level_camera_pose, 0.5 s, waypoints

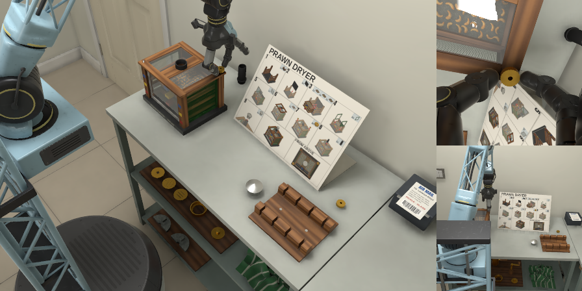R 4 862 1152, 5 100 5, 61 -7 79, 27, tips 0 -26 174, 30 107 171, 0 25 177, -30 113 167. Camera 1066, 0 74 67, 100 0 0
R501716538505600505561493579027t500500500i500500500m500500500r500500500

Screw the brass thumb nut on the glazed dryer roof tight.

R502716538498600507472492596029t500498501i500502499
